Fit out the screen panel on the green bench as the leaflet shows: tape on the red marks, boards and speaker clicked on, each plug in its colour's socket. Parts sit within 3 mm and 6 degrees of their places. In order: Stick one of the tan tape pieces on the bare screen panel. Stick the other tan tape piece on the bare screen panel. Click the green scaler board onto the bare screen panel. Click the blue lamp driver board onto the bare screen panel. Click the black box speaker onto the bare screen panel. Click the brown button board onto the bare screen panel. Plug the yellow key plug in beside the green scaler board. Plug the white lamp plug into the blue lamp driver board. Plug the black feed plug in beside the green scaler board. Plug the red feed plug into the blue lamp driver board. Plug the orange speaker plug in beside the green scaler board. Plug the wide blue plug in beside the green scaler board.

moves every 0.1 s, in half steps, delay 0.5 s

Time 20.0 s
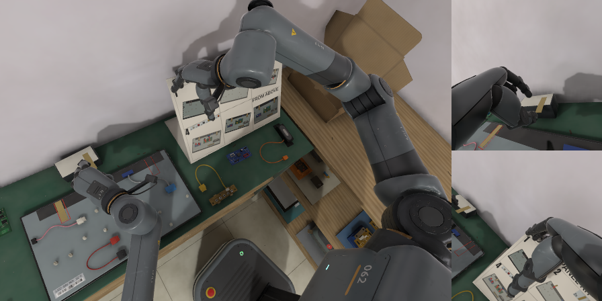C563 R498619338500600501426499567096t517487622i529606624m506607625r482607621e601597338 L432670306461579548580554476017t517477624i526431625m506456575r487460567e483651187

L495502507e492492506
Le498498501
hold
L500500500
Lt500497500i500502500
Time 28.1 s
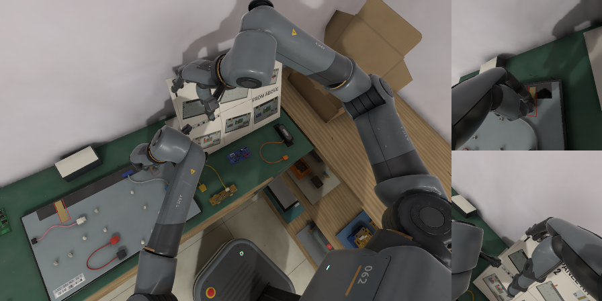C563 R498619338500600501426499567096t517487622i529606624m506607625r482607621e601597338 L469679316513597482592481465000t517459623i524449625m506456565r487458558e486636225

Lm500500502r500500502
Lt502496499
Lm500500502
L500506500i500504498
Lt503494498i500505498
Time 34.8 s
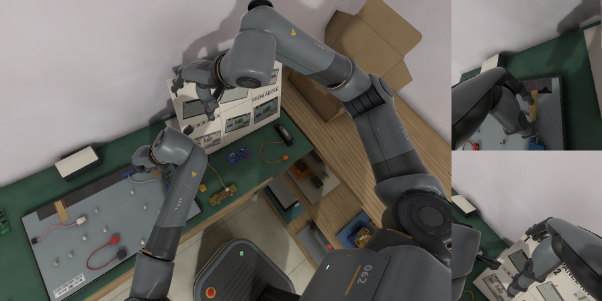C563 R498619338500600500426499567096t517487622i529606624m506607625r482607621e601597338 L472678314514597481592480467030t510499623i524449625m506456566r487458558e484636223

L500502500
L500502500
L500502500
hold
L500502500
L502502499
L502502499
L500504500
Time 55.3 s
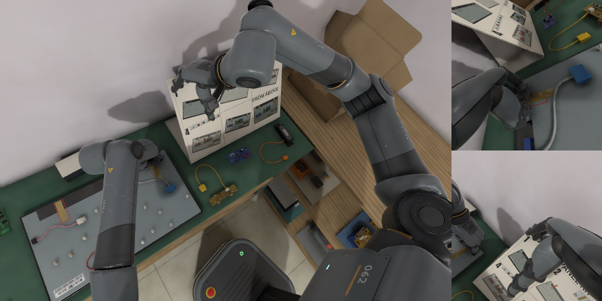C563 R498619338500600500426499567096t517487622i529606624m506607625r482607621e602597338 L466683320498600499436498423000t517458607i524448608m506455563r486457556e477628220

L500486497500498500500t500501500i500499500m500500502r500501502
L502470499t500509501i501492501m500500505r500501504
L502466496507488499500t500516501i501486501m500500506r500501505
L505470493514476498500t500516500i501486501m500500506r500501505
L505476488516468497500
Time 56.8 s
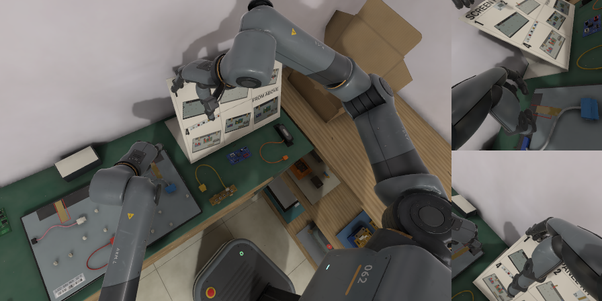C563 R498619338500600500426499567096t517487622i529606624m506607625r482607621e601597338 L469671316496598521479520404016t517476607i526431609m506456575r487460567e474639195

L500500500
Lt500501502i500498503
Lt500508510i501489512
Lt500522515i502476515
Lt500531512i503469510
Lt500528505i502479504
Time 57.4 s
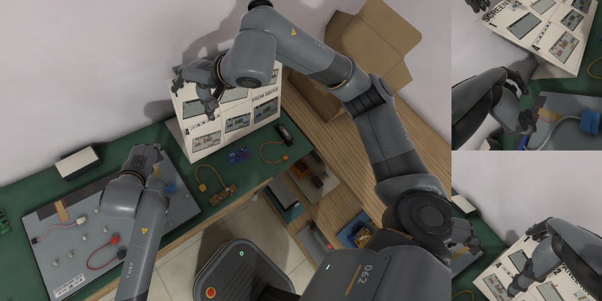C563 R498619338500600500426499567096t517487622i529606624m506607625r482607621e601597338 L469669316495596526488525404017t517476608i526431609m506456575r487460567e476642192

Li501488499
Lt500507499
hold
hold
L502500499504492499500t500498500i499506501
L503500495510482499500t501493502i499512502
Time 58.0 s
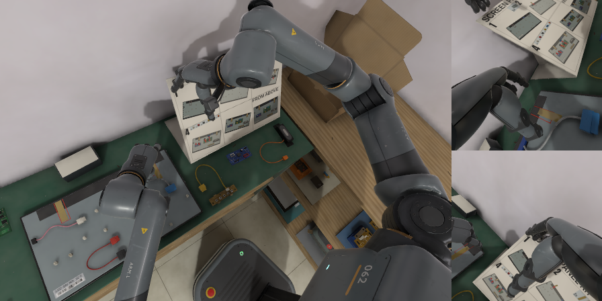C563 R498619338500600500426499567096t517487622i529606624m506607625r482607621e601597338 L469669316495596526488525404066t517509623i529397624m506456575r487460567e476642192

L506500492513474500500t500489501i498516501
L508500491514470498500t500486501i499513500
L507502489516468497500t500487500i499511499
L505502490517468499500t500488500i499511500
L506502492517468499500t500487500i499513500e565548490
L508502491517466499500t500487500i499513500e570546493
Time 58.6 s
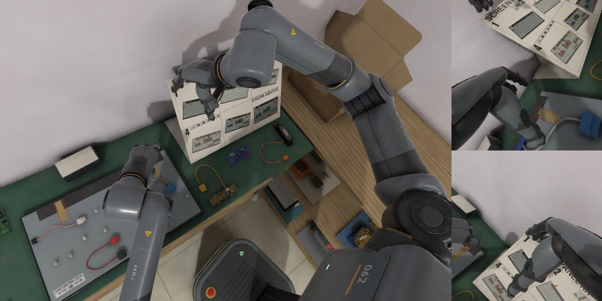C563 R498619338500600500426499567096t517487622i529606624m506607625r482607621e601597338 L470669315492595530497530405063t517509623i528404625m506456575r487460567e480648189

L508502491517466499500t500489500i499507500e578544499
L506502492517468499500t500492500i500505500e584540503
L505502490516468500500t500493500e582534507
L505504490514468498500t500498500i499507499m500500499r500500499e572526504
L506504492514468498500t500501500i500501500m500500501r500499500e554516504
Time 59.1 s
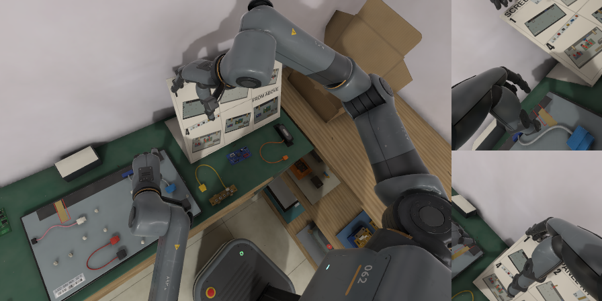C563 R498619338500600500426499567096t517487622i529606624m506607625r482607621e601597338 L471670313484590541525543414033t517489624i526424625m506456575r487460567e496661186

L508502494516470500500t500498500i500502500m500500501r500500499e538508502
L506502495513476500500t501488498i499509498m500500498r500500498e524504501
L505502496510484499500t500498500i500499500m500500499r500501500e514502501
L503502497504492499500r500500501
Lm500500501
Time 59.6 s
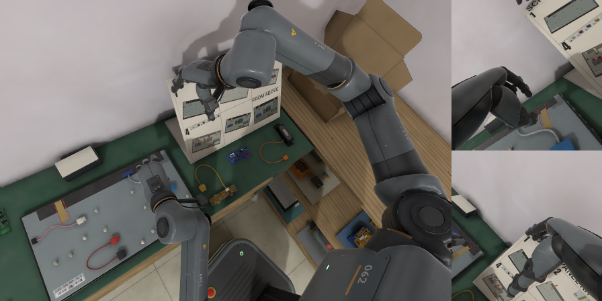C563 R498619338500600500426499567096t517487622i529606624m506607625r482607621e601597338 L473670311472584547550555433017t517478624i525433624m506456574r487460566e516669187

Lm500500501
hold
L501500502
L512506505e489498499
L525514508e479496497
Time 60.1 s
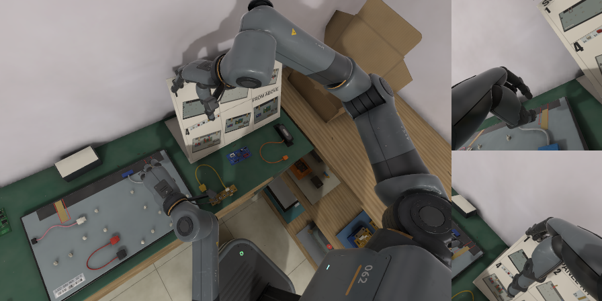C563 R498619338500600500426499567096t517487622i529606624m506607625r482607621e601597338 L474670310465580549560559447015t517475623i525433624m506456574r487460566e520670187

L533522508e478496495
L532524507500502500500e479496497
L516522500e486498493
L497516490
L487510485
L480502483e507502486
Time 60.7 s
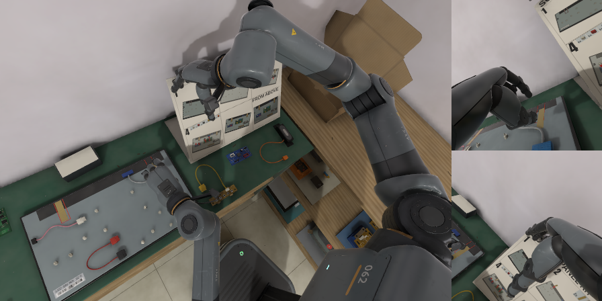C563 R498619338500600500426499567096t517487622i529606624m506607625r482607621e601597338 L477673311465580549560560447017t517477624i525432625m506456575r487460567e516669187

L477500483
L480500483
L485500489
L493498498t500499500
L502496509
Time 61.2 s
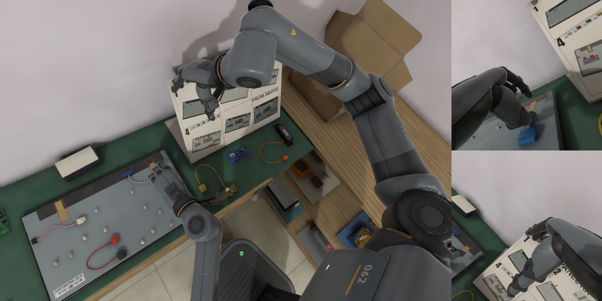C563 R498619338500600500426499567096t517487622i529606624m506607625r482607621e601597338 L479677309465580549560560446017t517477624i525432625m506456575r487460567e515669183

L510498515
L508498512
hold
hold
hold
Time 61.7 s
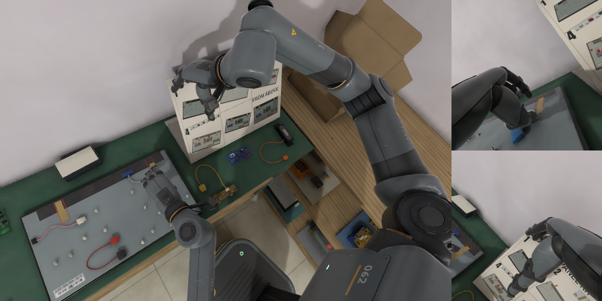C563 R498619338500600501426499567096t517487622i529606624m506607625r482607621e601597338 L475677307465580549560560446017t517477624i525432625m506456575r487460567e515669182

hold
hold
L502506499
L502512499499498498500
L502508499
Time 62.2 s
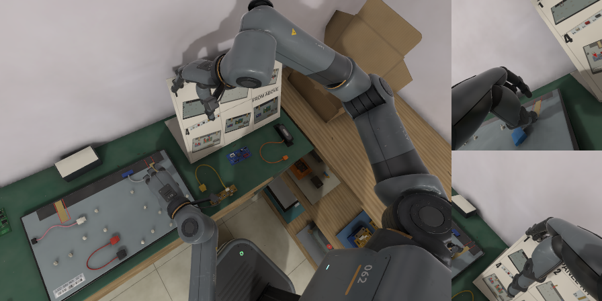C563 R498619338500600500426499567096t517487622i529606624m506607625r482607621e601597338 L476676309465580549560560446016t517476624i525432625m506456575r487460567e515669184

L502504499500500500500t500501500
hold
Lt500503500
L498502501
L497502503t499504500
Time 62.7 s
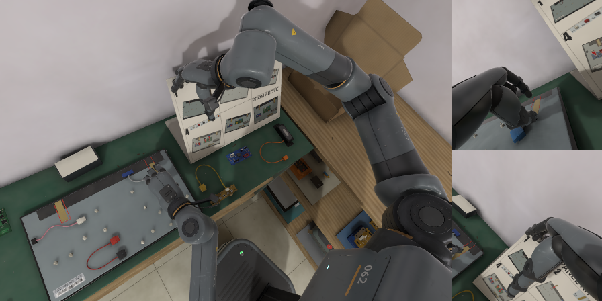C563 R498618338500600501426499567096t517487622i529606624m506607625r482607621e601597338 L476678308465580549561559447015t517475623i525432625m506456575r487460567e516669184

L495502504t499504501
L494502505
L492504506t500503501
L491506508
L490506506
hold
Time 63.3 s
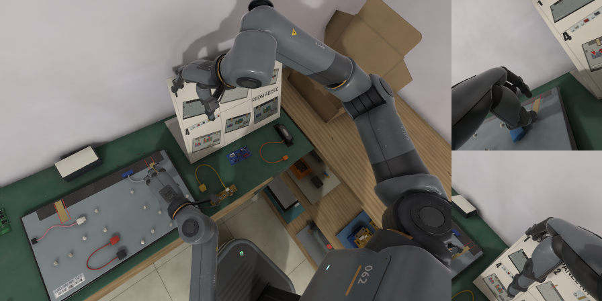C563 R498618338499600501426499567096t517487622i529606624m506607625r482607621e601597338 L476678309465580549560559446016t517476623i525432625m506456575r487460567e516669184

hold
L495506504
Lt499500500
hold
L495508504
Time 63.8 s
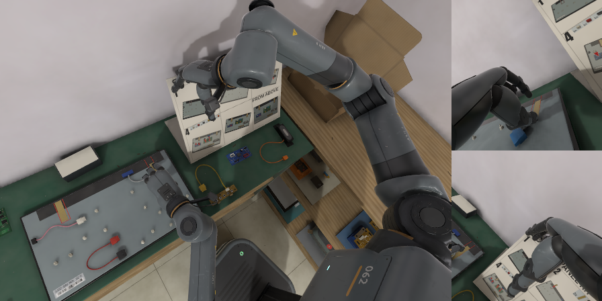C563 R498618338499600501426499567096t517487622i529606624m506607625r482607621e601597338 L475677309465580549560559446018t517478624i525432625m506456575r487460567e515669185

L494506505t499500500
Lt499500500
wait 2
L495506504
L494506505t499499500
hold
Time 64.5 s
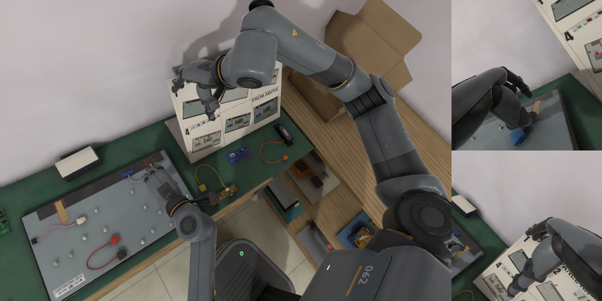C563 R498618338499600501426499567096t517487622i529606624m506607625r482607621e601597338 L475677310465580549560559446017t517477624i525432625m506456575r487460567e515669185

hold
L495504504
hold
Lt500497500
L494504502
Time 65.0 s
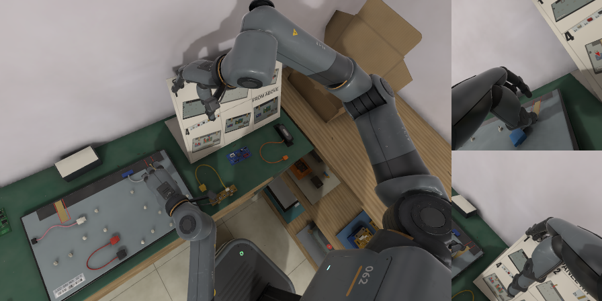C563 R499618338499600501426499567096t517487622i529606624m506607625r482607621e601597338 L475677310466580549560559446018t516478624i525432625m506456575r487460567e515669186

hold
Lt500496500
hold
L495502504t500495500
L495500504
Lt501494499
hold
Lt501493499
hold
Lt501492498
L496500501
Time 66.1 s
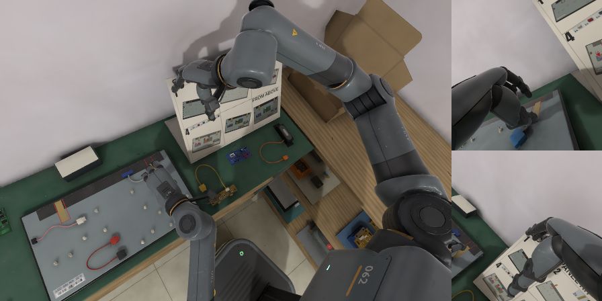C563 R498618338499600501426499567096t517487622i529606624m506607625r482607621e601597338 L475677311465580549560559446019t516479624i525432625m506456575r487460567e514669186

L496498501t501491498
L495496504
Lt501491498
Lt501490498
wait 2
L495500504t501490499
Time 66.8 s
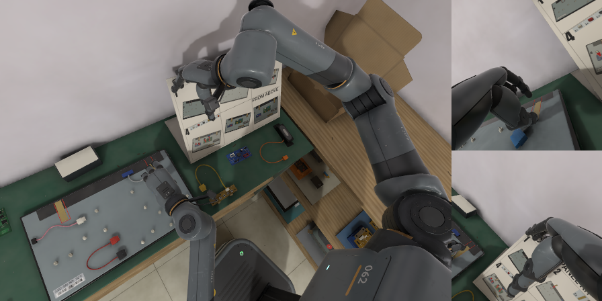C563 R498618338499600501426499567096t517487622i529606624m506607625r482607621e601597338 L474677310465580549560559446019t517479624i525432625m506456575r487460567e514669186

L495498504
L495498504t502490499
hold
hold
hold
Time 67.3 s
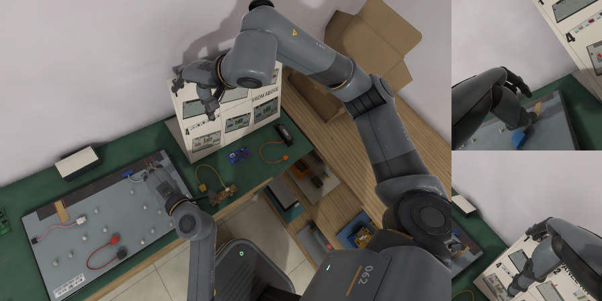C563 R498618338499600501426499567096t517487622i529606624m506607625r482607621e601597338 L475676310465580549560559446017t516477623i525432625m506456575r487460567e514669186

hold
L494502505t501493498
L494500505
Lt501494499
Lt500498500
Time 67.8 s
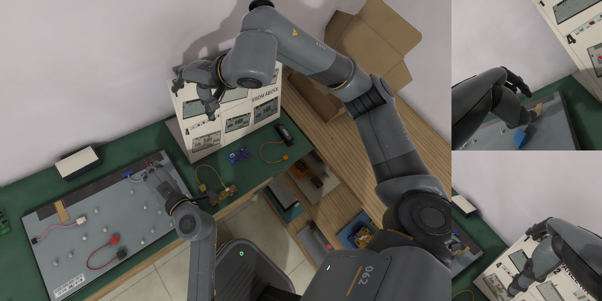C563 R498618338499600501426499567096t517487622i529606624m506607625r482607621e601597338 L475675310466580549560559446015t517475624i525432625m506456575r487460567e514669186

L498502501t500502501
Lt499505501
Lt499506501
Lt499507501
L497500503t499507501
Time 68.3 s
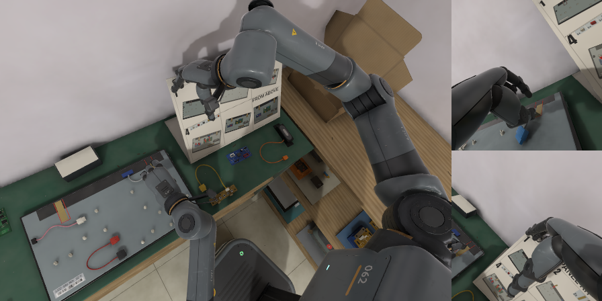C563 R498619338500600500426499567096t517487622i529606624m506607625r482607621e601597338 L474675311465580549560559446007t518468622i525432625m506456575r487460567e514669186

Lt500506501
hold
L498500501
hold
Lt500499500
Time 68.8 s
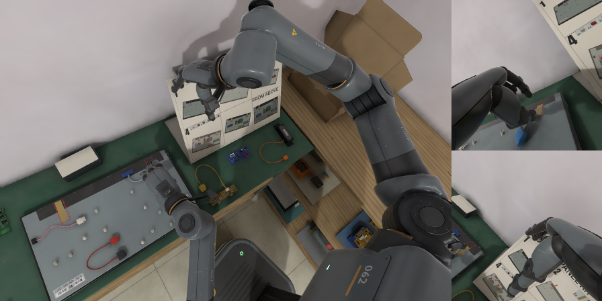C563 R498618338499600501426499567096t517487622i529606624m506607625r482607621e601597338 L474675311465580549560559446015t517475623i525432625m506456575r487460567e514669186

L503500500
L506502495t500498500
L508504494t500498500
L506508495t500498500
L505510496
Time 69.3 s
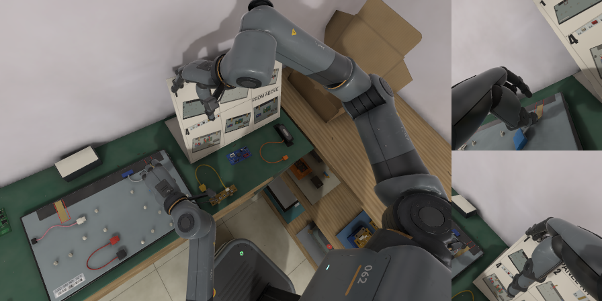C563 R498619338500600501426499567096t517487622i529606624m506607625r482607621e601597338 L474675311465580549560559446019t517479624i525432625m506456575r487460567e514668187

hold
hold
L500500500
hold
L503500503
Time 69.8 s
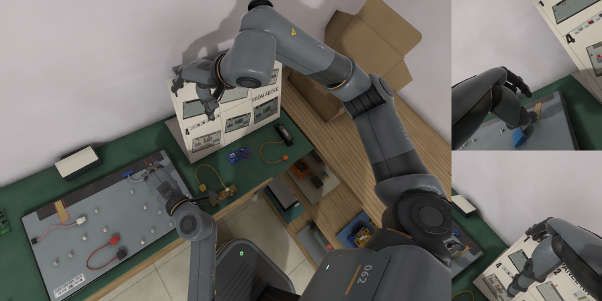C563 R498619338500600500426499567096t517487622i529606624m506607625r482607621e601597338 L475676310465580549560559446016t517476624i525432625m506456575r487460567e515669185

L509500513e491496511
L507500523e481492518
L491500523e480492520
L479502515t500501500
L473500499
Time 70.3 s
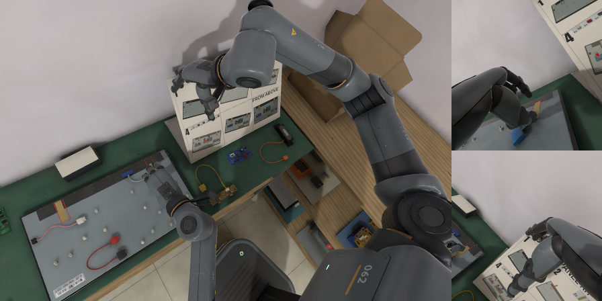C563 R498619338500600500426499567096t517487622i529606624m506607625r482607621e601597338 L475677310465580549560559446016t517476624i525432625m506456575r487460567e515669185

L471500485
L473500478
L475502474
L480500473
L485496476t499500500
